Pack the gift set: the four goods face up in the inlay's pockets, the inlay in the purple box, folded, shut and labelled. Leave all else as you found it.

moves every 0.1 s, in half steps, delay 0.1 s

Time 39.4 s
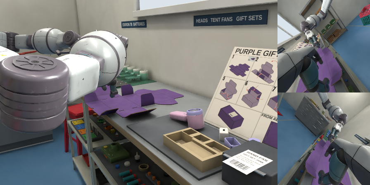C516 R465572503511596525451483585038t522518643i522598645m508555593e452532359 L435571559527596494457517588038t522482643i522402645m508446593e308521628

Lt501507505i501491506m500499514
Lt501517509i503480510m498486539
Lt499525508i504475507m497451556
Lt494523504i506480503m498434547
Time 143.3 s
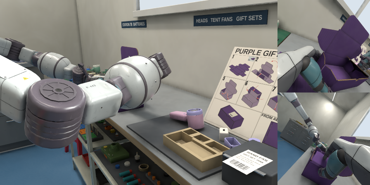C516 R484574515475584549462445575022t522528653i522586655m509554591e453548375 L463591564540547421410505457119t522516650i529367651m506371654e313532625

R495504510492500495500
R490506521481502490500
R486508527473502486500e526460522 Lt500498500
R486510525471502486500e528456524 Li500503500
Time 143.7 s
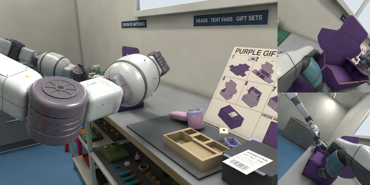C516 R483575517478587544461451578022t522528653i522586655m508554591e455546377 L463591564540547421410505457119t521519649i529364650m506370654e313532625

R488514521475500488500e522464524 Lt500497500i500504500
R491516515481500490500 L500500500
R495514508489500493500 Li500503501
Lt501501500i501497499
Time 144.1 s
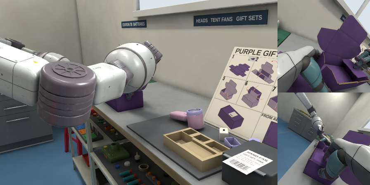C516 R481577521486595528458468585024t522526654i523586655m508554591e459539381 L463591565540547421410505457119t521517649i528366649m506370654e313532625

Lt501497501i501499500m500503500
R498502502500500502500 Lt501493503i501502501m500504501
Lt501491503i501505502
Lt501493502
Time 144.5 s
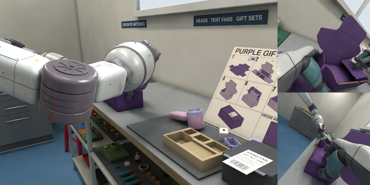C516 R481578521487596526458471586024t521526654i523586655m508554591e460538382 L463591565540547421410505457119t521517649i529364649m506370654e313532625

Lt501495501i501502501m500503500
Lt501499500i501501500
Lt500502499i501500500m500502500
hold
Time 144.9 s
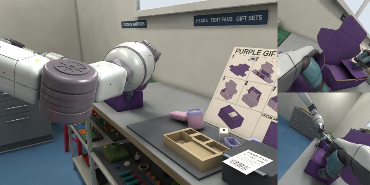C516 R481578521487596526458471586024t521526654i523586655m508554591e460538382 L463591565540547421410505457119t521515650i529364649m506370654e313532625

Li500501501
Lt501497501i500503501m501503500
Lt501495502i500504502
R498502502500500500500t500504499i500499500
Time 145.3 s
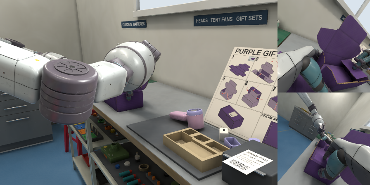C516 R481578521487596526458471586024t521526654i523586655m508554591e460538382 L463591565540547421410505457119t521517649i529364649m506370654e313532625

R498508502496500496500t501509499i501494499m500500499 Lt501497501i500502501
R498516504490500495500m500500498 Lt501499500i500501500
R498520504483500493500t500508499 Lt501501500m500502501
R496520504481500492500t500508499m500500498 Lt501502499i501500500
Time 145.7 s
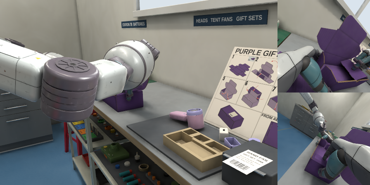C516 R481580521490598520457478588020t522528653i523582654m508554590e461537384 L463591565540547421410505457119t521517649i529364649m506370654e313532625

R496516502483500491500t500508499i500497500 Lm500501501
R498514500483500491500t500509498i500497499m500500498 Lt501499500i500501500m500501500
R498514500483500491500t501510498i500495499 Lt501496501i500503501m500502500
R498512502485500493500t502510498i501493499 Lt501493502i500505502m500503500
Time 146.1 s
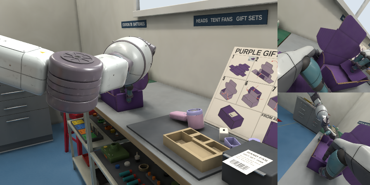C516 R481583520496599509457490590015t521532653i523580654m508554588e463534387 L463591565540547421410505457119t521518649i529363649m506370655e313532625

R498512502485500493500m500500499e509484517 Lt501492502i500505502m500504500
R500512502487500493500t502510498i501494499m500500499e510482519
R498512502487500493500t501511498i501494499m500500498 Lt500497501
R498512502488500495500t501513498i501494499 Lt500500501i500503501
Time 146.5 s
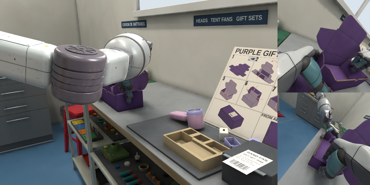C516 R482584520502600498457502590008t522536652i524574653m508554586e465530391 L463591565540547421410505457119t521514650i529364649m506370654e313532625

R498510502490500497500t501513497i501494498 Li500502501
Rt501514497i500493498m500501499 Lt501500500i500501501m501502501
Rt501515496i500494498m500501499 Lt501499500i501500500m501500500
Rt502515496i501494498m500501498 Lt500500499i501500500
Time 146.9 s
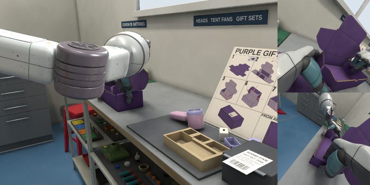C516 R482585519503600493457507590003t522539652i525570652m508555585e466529393 L463591565540547421410505457119t521517650i529364649m506371655e313532625

Rt502516496i501493498m500500498 Lt500501500i501500500
Rt501516496i501493498m500500497
R498504500t501516495i501493498 Lt501497501i501503501
R500504498502500502500t502517495i502491497m500500499 Lt502496501i501503501
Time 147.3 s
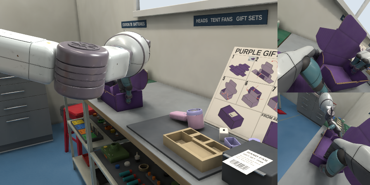C516 R482585519503600493457507590000t523543652i525567652m508555582e466529393 L463591565540547421410505457119t520519649i529362649m506370654e313532625

R502504496504500504500t502518494i502490496 Lt502498501i501502501
R501504494508500505500t502518494i502488496 Li500501501
R503502490517498509500t502519494i502486495 Li500502501
R503502488523498512500t502519493i502484494 Lt501498500
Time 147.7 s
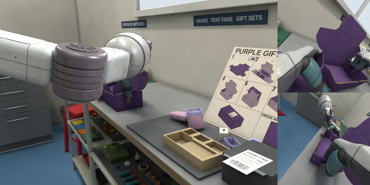C516 R482585519500600499456501590000t523545651i525569653m508555581e464530389 L463591565540547421410505457119t521519649i529362648m506370654e313532625

R505502488527500514500t503520493i503482493m500500499 Lt501499500i500502500
R505502490527500514500t503520493i504480492 Li500501500m499500500
Rt504521492i504479491
Rt504522492i504477490 Lt500497501i500503502m500501501
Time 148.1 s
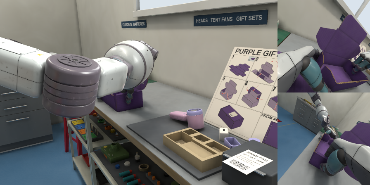C516 R483585517493599515457483589000t523547651i526570654m508555580e461536383 L463591564540547421410505457119t522519649i529363648m506370654e313532625

Rt503522492i503475489m500500499 Lt499496502m500502501
Rt502523491i502474488 Lt499493502i500505502m500503501
Rt501524490i500473487 Lt500496501i500503501m500502500
Lt500497501i500502501m500501500
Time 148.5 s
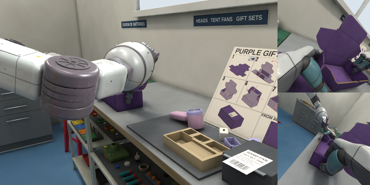C516 R483585517493599515457483589000t522547651i525570654m508555580e461536383 L463591564540547421410505457119t521517649i529363649m506370655e313532625

Lt500499500i500501500
Lt500501499i500501500
Ri505474488m500501499 Lm500501500
hold
Lt500496502i500504502m500502500
Lt500492503i500506502m500503500
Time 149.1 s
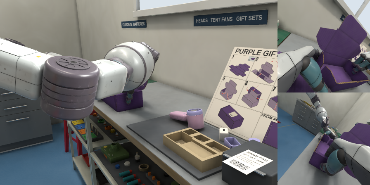C516 R483585517493599515457483589000t523547651i525570654m508556579e461536383 L463591564540547421410505457119t521519648i529363649m506370655e313532625

R500500502502500502500t504521492i504477490 Lt500490503i500506502m500504500
R500502502504500502500t504517494i503480492 Lt500492502
R498504504504500502500t504515495i503483494 Lt500496501i500502501m500503500
R499504506504500502500t504513496i503484495 Lt500499500i500502501
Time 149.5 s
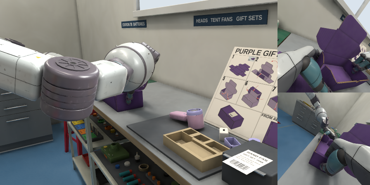C516 R483585517492598517457481589000t523546651i525570654m508556579e460537383 L463591565540547421410505457119t521516650i529364649m506370654e313532625

R499508506504500504500t504513496i503486495 Lt500501500i500501501m500503501
R498516504504500504500t503513496 Li500503501
R498524502504500502500t503513496i501487495 Li501502501m501502500
R498528502500500500500t503512496e498506500 Lt501499500i501501501m501501500
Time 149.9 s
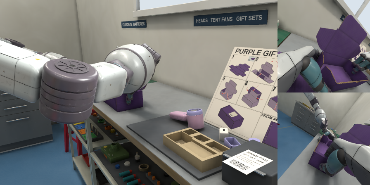C516 R483585518491598519458479588000t523546652i526569654m508556579e460538382 L463591565540547421410505457119t521519649i529363649m506370655e313532625

R498534502t500513496e500504504
R498540504496500498500t500513496i502488495 Lt500500499m500501500
R498544504 Li500502501
R498544504496500500500t500513496 Li500503501
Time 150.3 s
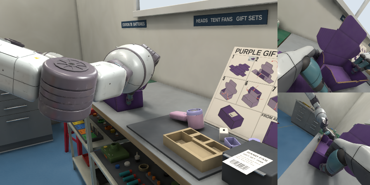C516 R483586518492598519457480588000t523544652i525568653m508557577e460537382 L462590565540547421410505457119t521518649i529361648m506369654e313532625

R498542502i502489496 Lt500496502m500504501
Lt500493503i501506502m500505501
Lt500491503i501507502
Lt501494502i501505502
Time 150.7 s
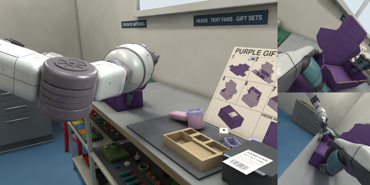C516 R483586518493598518457481588000t523544652i525568653m508557576e460537383 L462591565540547421410505457119t521517650i529363649m506370654e313532625

Li501503501
Lm500505501
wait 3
Rt499512497i501491497
Rt499510497i501493497
Rt499509497i501494498
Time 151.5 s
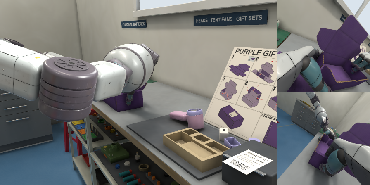C516 R483586518493598518457481588000t523544652i525568653m508557576e460537383 L462590565540547421410505457119t521515650i529363649m506369654e313532625

Rt499508498i501495499
Lt499497501
Rt499508498i500496499
Rt499507498
Ri500497499
hold
Lt500489502i500506502m500507500
L504504500t501481504i500511504m500510501
hold
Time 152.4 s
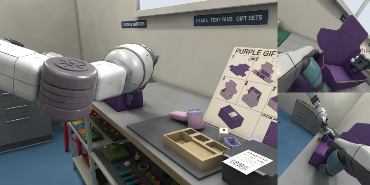C516 R483586518494598518457481588000t523542653i525568654m509557575e460537383 L462590565540547421410505457119t521516650i529364649m506370655e313532625

L504504502t500484503i500511504m501511501
hold
hold
L504504502
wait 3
Rt499505499i500498499m500499502
Rt500502500i500499500m500500501
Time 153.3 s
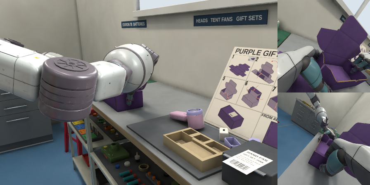C516 R483586518494598518457481588000t523542653i525568654m509557575e460537383 L462590565540547421410505458119t522514651i529364649m506369654e312532625

Rt500499500i500501500
Rm500500501
Rt500500499i500501500
Ri499502500
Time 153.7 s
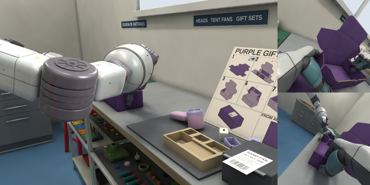C516 R483586519494598518457481588003t523539653i525569654m509557574e460537383 L462590565539547421409505458119t522514651i529363649m506369654e312532625

Rt500501499i499503500m500499503
Rt500501500
Rm500499504 Lt498486502i499513504m500513501
hold
Rt500502500m500499505
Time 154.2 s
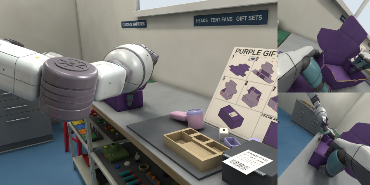C516 R483586519494598518457481588005t523539653i524572654m509556574e461537383 L462590565539547421409505458119t522514651i529364649m506369654e312532625

hold
R500532496t500498499i499505500m500499506
R500522496496500504500t500492500i499510501m500499512
R500510496t499489500i498512501m500499520
R500500498494500502500t499493501
R498494500t499498500m499503521
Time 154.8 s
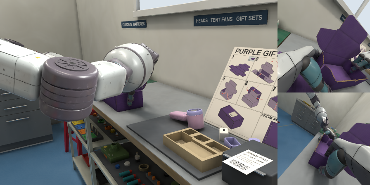C516 R483585518493598518457481588014t522533653i523581654m509554581e460537383 L462591565539547421409505458119t521512652i528365650m506370654e312532625

R498488504494498500500
R498488502i500501500m499504513
R498496502496500500500m499503509
R500500500m500499497
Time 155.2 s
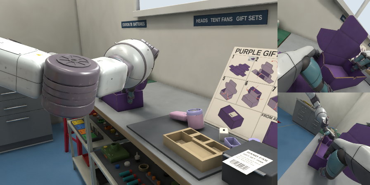C516 R482582518493599515457484589020t522531653i523585655m508557603e461535384 L462591565540547421410505458119t522511652i529366650m506370654e312532625

Rm501498493 L500502500
Rm501497490
Rm500498493 Lt497490501i501512504m500513502
Rm500499497
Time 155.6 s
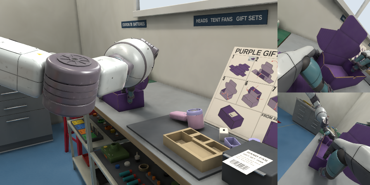C516 R483582518493599514457484589020t522531653i523585655m509555598e462535384 L463591565540547421410505457119t522511652i529365650m506370654e313532625

Rm500500498
Rm500500499
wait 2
Lt498496501i500506502m500507501
Lt499500500i500500501m500501500
Lt500501500i500499500m500499500
Li500499499m500499499
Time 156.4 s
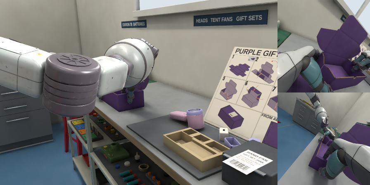C516 R483582518493599514457484589019t522531653i523585655m508555593e462535384 L463591565540547421410505457119t522513651i529363649m506369655e313532625

Lt500499500m500499499
Lt500500501i500500499m500499499
Lt500502500i500495496m500495497
Lt499509497i500489492m500491495
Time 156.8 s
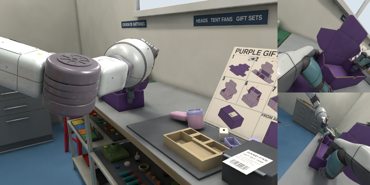C516 R483582518493599514457484589019t522531653i523585655m508555593e462535384 L462591565540547421410505457119t522514651i529363648m506368654e313532625

Lt499515492i500486490m500489493
Lt499516490i500486490m500489492
Lt502512492i501488490m500490492
Lt497508494i501491492m500491492
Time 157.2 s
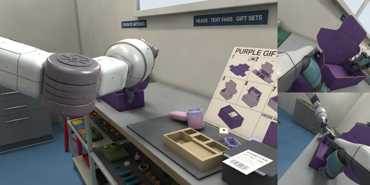C516 R483582518493599514457484589019t522531653i523585655m508555593e462535384 L462591565540547421410505457119t521530643i529347637m506355645e312532625

Lt500504497m500495496
Li500498499m500498499
Li500501501
Li500502502
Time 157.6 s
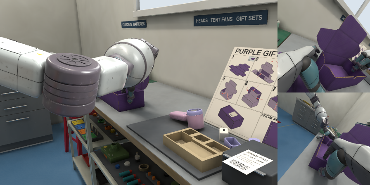C516 R483582518493599514457484589019t522531653i523585655m508555593e462535384 L462591565540547421410505457119t521535639i530340631m506348640e312532625

Li500503502
Lt500501500i500503503
Li500503503
Li500503503
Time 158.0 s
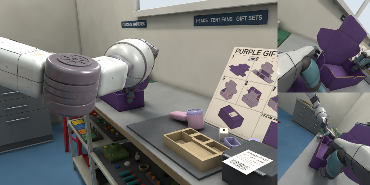C516 R483582518493599514457484589019t522531653i523585655m508555593e462535384 L462591565540547421410505457119t522536639i530343634m506349640e312532625

Li500503503
Li500503503
Li500503503
Li500503502
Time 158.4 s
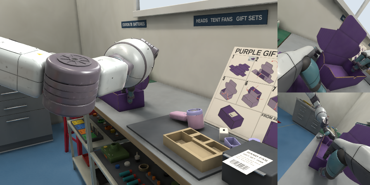C516 R483582518493599514457484589019t522531653i523585655m508555593e462535384 L462591565540547421410505457119t522537639i530347637m506349640e312532625

Lt499500500
Lt500499500i500501501
hold
R500494500t500501500i500498500 L498500504t500499500
R504464502498498498500t500504500i501495500e508478505 L488498523500496500500
R506432505494496497500e517458515 L476492544500494500500
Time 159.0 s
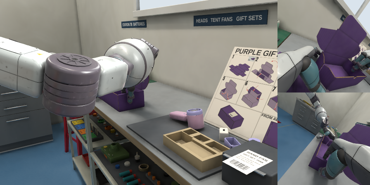C516 R483582518493599514457484589018t522531653i523584655m508555593e462534384 L462591566540547421410505457119t522536639i530349640m506349640e311532625

R501420518494496497500i500495500 L467472557
R489438533494496497500t500503500i500497500 L463454561
R475468558496498498500t500503500 L463438561
R462498577 L464440555
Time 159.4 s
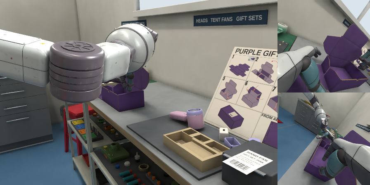C516 R483569521495599510455489588012t522535653i523579655m508554593e465528388 L457586575542547423411505455119t521535639i530349640m506349641e304529626

R462528571t500503499i501495499m500500499e507512556 L477458534
R476544548t499500500i500499500 L491484515
R490558521t499500500i500499500
R498568504t500505499i500495499m500500498
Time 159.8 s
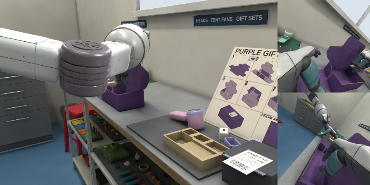C516 R476572534495599509454490588007t522538652i524576654m508555593e467529399 L452577583542547422411505455119t521535639i530349640m506349641e297524627

R502570498t500501500i499502500m500500501
R500566498t500500501m500500501e492526499
R498552500
R500538500
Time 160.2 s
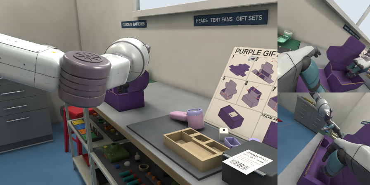C516 R476587535495599509454489588008t521538653i523578655m508555593e465536400 L452578583542547422411505455119t521535639i530349640m506349641e297524627

R502528500
R502522500
R500514500
R498514500
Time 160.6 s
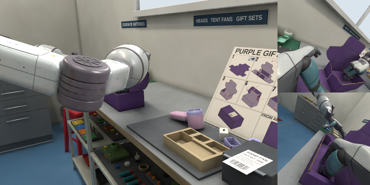C516 R476591535495599509455489588008t522538653i523579655m508555593e464538400 L452577583542547422411505455119t521535639i530349640m506349641e297525627

Rt500499500
hold
Rt500498500
hold
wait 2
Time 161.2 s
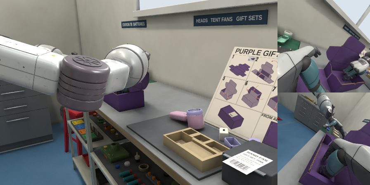C516 R476591535496600509454490588008t521538653i523579655m508555593e464538400 L452577583542547422411505455119t521535639i530349640m506349641e297525627

hold
Lt500499501i499501501m500502500
Rt500498501 Lt500495504i497506505m499518503
Lt503489508i494514510m500566495
Lt501484510i493517511m501585471
L502502502t500483509i495516509m503572455
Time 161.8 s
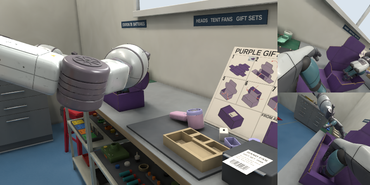C516 R476591535496600509454490588008t521538653i523579655m508555593e464538400 L452577583542547422411505455119t522528645i525357646m506391642e297525627

Lt501489505m502535462
Lt499494502m501511481
Lm501503492
Lm500502494
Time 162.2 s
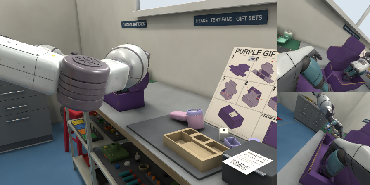C516 R476591535496600509454490588008t521538653i523579655m508555593e464538400 L452578583542547423411505455087t522515652i522370653m508444599e297525627

Rt500497501 L500500504504504498500t499492502i499509502m500501495
L499498508511514493500t500489502i500513502
L497496510519524488500t500487501i500515501
L497494512523528486500t500488500i500512500
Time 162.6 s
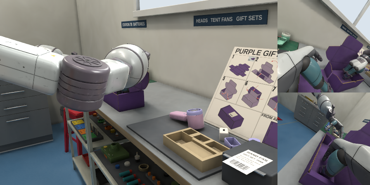C516 R476591535496600509454490588008t521538653i523579655m508555593e464538400 L451577584538551423408512463069t522504654i522383655m508446593e296528626

L497494512525528486500t500490500i500510500
L497496512525528486500t500490500i500510500
L497494510523530488500t500490500i500511500
L497496512523530488500t500489500i500511500
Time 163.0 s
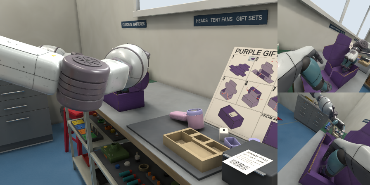C516 R476591535496600509454490588008t521538653i523579655m508555593e464538400 L450576586528561426405526485050t522491653i522397655m508446593e299533625

L499494512523530486500t500490500i500511500
L497496510523528486500t500490500i501511500
L497494510523528488500t500491500i501511500
Rt500497501 L497494510525528488500t500491500i500505500
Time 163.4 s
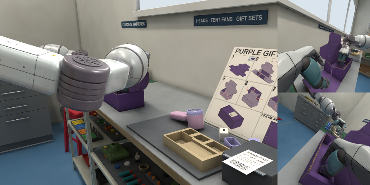C516 R476591535496600509454490588008t521538653i523579655m508555593e464538400 L449575588521569431406535506033t522481653i522408655m508446593e302535625

L497494510525530486500t500490500i500504500
L495494512525530486500t500496499i500506499m500500499
L495496510523530488500t500501500i500501500m500500501e528492502
L497494510523528488500t500499500i500501500m500500501
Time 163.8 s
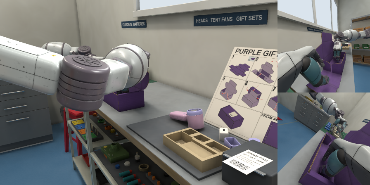C516 R476591535496600509454490588008t521538653i523579655m508555593e464538400 L447574591515579441415541534021t522472653i523415654m508446592e308535624

L497496508525528488500t500495500i500503500m501500500
L495496508525530488500t501484497i502514497m500500497
L495496508525530488500t500499500i500499500m500499500
L495494510523530488500m500500501
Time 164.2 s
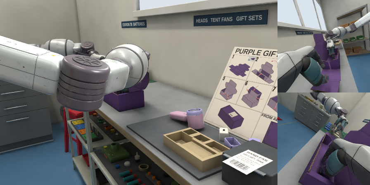C516 R476591535496600509454490588008t521538653i523579655m508555593e464538400 L446574593512586451427541554010t522464652i524422653m509446591e311534625

L495496510523528488500m500500502
Rt500496500 L495496508525528488500
L495496508525528486500e518480504
L495494508525530486500e518484502
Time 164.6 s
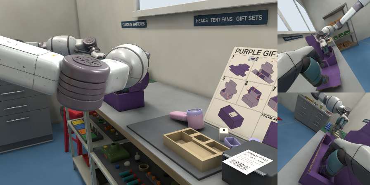C516 R476591535496600509454490588009t521538653i523579655m508555593e464538400 L445573595513593465445536576020t521470653i523414654m509446593e316531625

L495496508521526490500e516484503
Rt500497501 Le512492501
L500502502504504500500
hold
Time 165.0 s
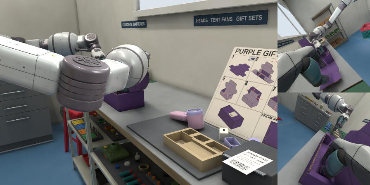C516 R476591535496600509454490588009t521538653i523579655m508555593e464538400 L444572597514595473457531585020t521470653i523414654m509446593e318529625

Rt500497502
hold
hold
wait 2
L497540510498500498500
